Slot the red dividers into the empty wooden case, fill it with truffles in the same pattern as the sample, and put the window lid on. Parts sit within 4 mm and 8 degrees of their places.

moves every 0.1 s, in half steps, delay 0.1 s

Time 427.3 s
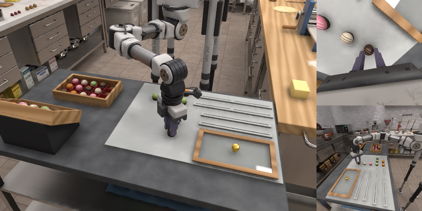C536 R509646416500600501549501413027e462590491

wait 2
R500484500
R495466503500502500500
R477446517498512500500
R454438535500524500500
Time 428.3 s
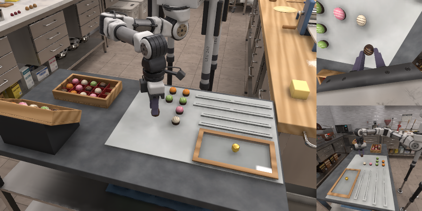C536 R490631430500600499509499400027e449581509

R409496569502562500500
R407498570500564500500
R407500570500564500500
R409502569502562500500
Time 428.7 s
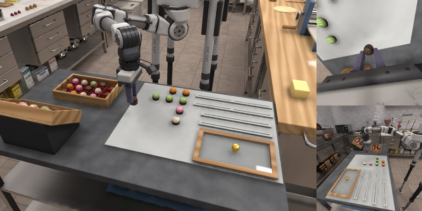C536 R470630446500600499462500408027e438579529

R409504569502562500500
R409504569500562502500
R413508569500560502500
R422514562500554500500
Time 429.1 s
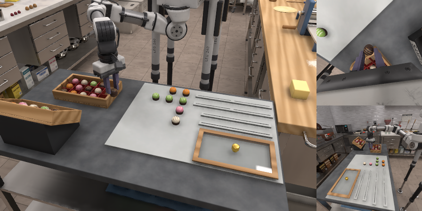C536 R451631461500600500424500435027e434578548

R444518543500538500500
R468518523500520502500
R486512509502508502500
hold
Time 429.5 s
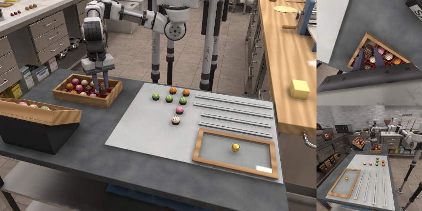C536 R442635468500600500413500451027e433579556

hold
hold
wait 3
R500508500
R500520500
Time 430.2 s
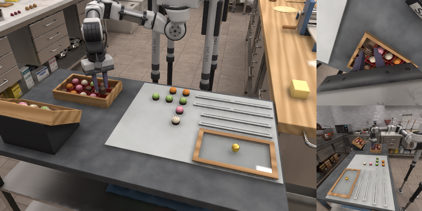C536 R442635467500600500413500451027e433579556

R500534500
R500542500
R500534500
R498518500
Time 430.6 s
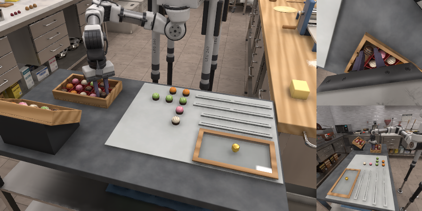C536 R442643467500600501413500451027e432583555

R500508500
R500504500500500500510
R500500500500500500504
hold
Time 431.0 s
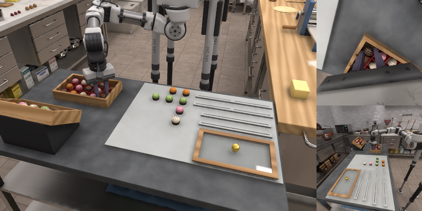C536 R442644467500600500413500451027e432583555

hold
hold
hold
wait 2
R498492502
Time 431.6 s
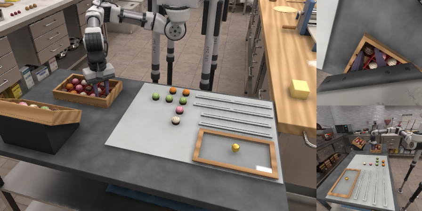C536 R442644468500600500413500451031e432583556

R497484505
R499474504e500496508
R502468502500498500500
R518466500500488500500
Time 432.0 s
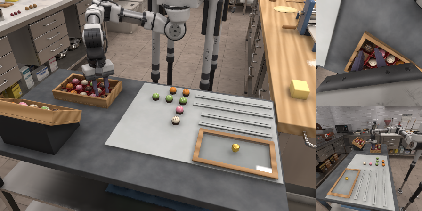C536 R442639468500600500413500451031e432582556

R537470500500476500510
R546478502500458500500
R548488504500444498500
R550494503500438498500
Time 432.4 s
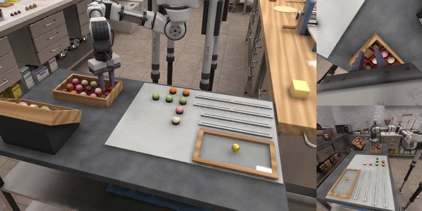C536 R450634469500600500427500431033e433580556

R549498501502438500500
R548498502502438500500
R548498504500438498500
R550498503500438498500
